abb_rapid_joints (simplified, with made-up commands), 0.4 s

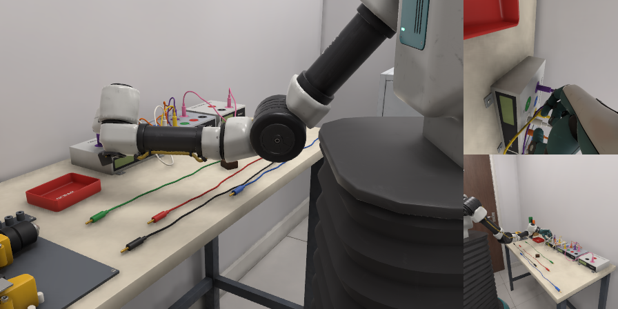R joints 32 11 60 -52 -66 9, 550 -494 73, -29 -79 -54, 94 -35 1, 11, tips 18 29 106, 18 66 108, 7 43 74, -10 40 66, -22 39 59. Torso joints 362. Base. Camera 250 531 390, 5 -94 -33, -100 -5 -1
MoveAbsJ [31.7,11.2,59.6,-52.4,-65.7,9.1], v10, fine, tool0;
g_MoveTo 10.5;
Set_thumb [17.7,28.8,106.4];
Set_index [17.6,65.6,107.7];
Set_middle [6.6,43.1,74.2];
Set_ring [-10.3,40.4,65.8];
Set_little [-21.7,39.0,59.5];
Set_torso [362.0];
Set_base [0.0,0.0,0.0];

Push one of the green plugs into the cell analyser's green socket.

MoveAbsJ [29.1,7.4,76.1,-38.2,-75.3,6.7], v200, fine, tool0;
g_MoveTo 9.8;
Set_thumb [17.7,29.5,106.4];
Set_index [17.6,65.3,107.7];
Set_middle [6.6,43.1,73.9];
Set_ring [-10.4,40.3,65.5];
Set_little [-21.4,39.0,59.7];
